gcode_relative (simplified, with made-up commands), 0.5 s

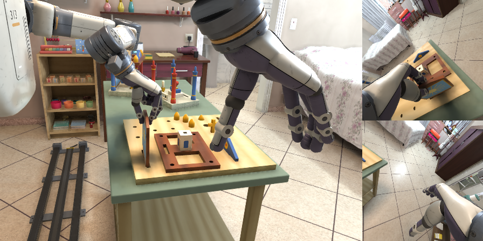R 484 -419 287, 0 0 -100, 100 0 0, 96, tips 15 -12 123, 21 106 124, 4 106 125, -13 107 122, -28 104 102. L 408 20 142, -1 0 -100, -100 0 1, 4, tips 15 -34 125, 25 -52 126, 6 -54 126, -10 -40 61, -21 -39 55. Base. Camera 294 -704 439, 26 89 -38, 96 -26 5

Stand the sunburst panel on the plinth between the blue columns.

T2 G91 G1 X1.5 Y2.2 Z15.3 A0.0 B0.0 C0.0 S0.0
T2 M100 (ring) -0.9 -1.6 -2.3
T2 M100 (little) -0.3 -1.1 -2.1
